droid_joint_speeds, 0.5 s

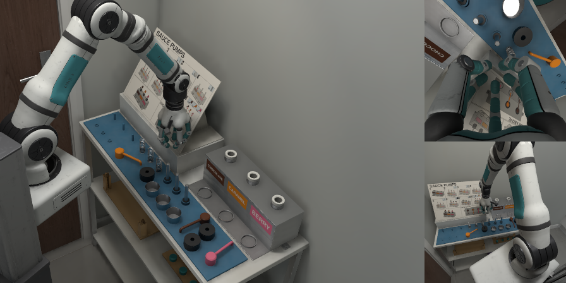R joints 11 33 110 0 37 -72, 553 -94 167, 0 0 -100, 48 87 0, 30, tips 0 -23 146, 22 -7 147, 14 19 147, -14 18 147, -21 -7 147. Torso joints 735. Base. Camera -564 -907 1330, 66 39 -64, 57 -82 9

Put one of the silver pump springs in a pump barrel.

[-0.16, 0.19, 0.09, 0.01, -0.30, 0.44, 0.81, 0.000, 0.000, 0.000, 0.000, 0.000, 0.000, 0.000, 0.000, 0.000, 0.000, 0.000, 0.000, 0.000, 0.000, 0.000, 0.000, 0.000, 0.000, 0.000]
